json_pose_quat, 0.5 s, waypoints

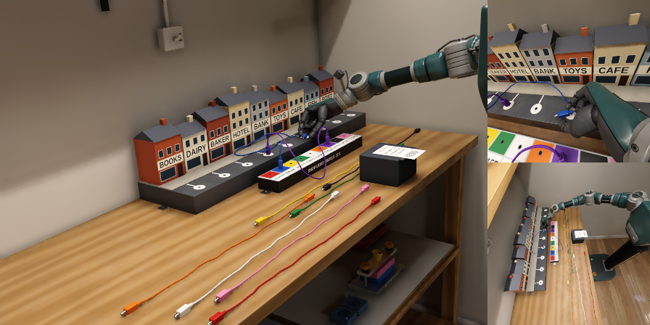R 728 -232 63, 6 71 -70, 100 -8 0, 13, tips 15 25 125, 15 64 126, 6 43 75, -10 40 66, -21 39 60. Base. Camera -221 1153 550, 62 -71 -32, -77 -64 -8
{"arm": {"position": [0.728, -0.232, 0.063], "rotation": [0.261, -0.679, -0.625, -0.285], "gripper": 0.013, "thumb": [0.015, 0.025, 0.125], "index": [0.015, 0.064, 0.126], "middle": [0.006, 0.043, 0.075], "ring": [-0.010, 0.040, 0.066], "little": [-0.021, 0.039, 0.060]}, "base": [0.000, 0.000, 0.000]}

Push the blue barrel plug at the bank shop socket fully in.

{"arm": {"position": [0.728, -0.232, 0.062], "rotation": [0.261, -0.679, -0.625, -0.283], "gripper": 0.004, "thumb": [0.015, 0.032, 0.124], "index": [0.017, 0.053, 0.124], "little": [-0.021, 0.039, 0.059]}}
